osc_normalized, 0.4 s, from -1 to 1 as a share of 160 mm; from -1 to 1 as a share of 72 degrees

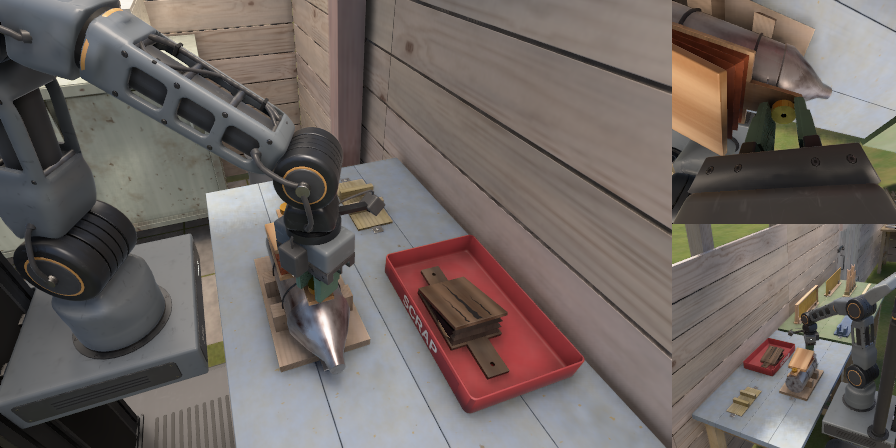R 374 -145 160, 0 0 -100, 49 -87 0, 27. Camera 290 -488 564, 24 73 -64, 95 -32 -1

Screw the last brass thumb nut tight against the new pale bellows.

[0.000, -0.001, -0.001, 0.005, 0.003, -0.534, 0.22]
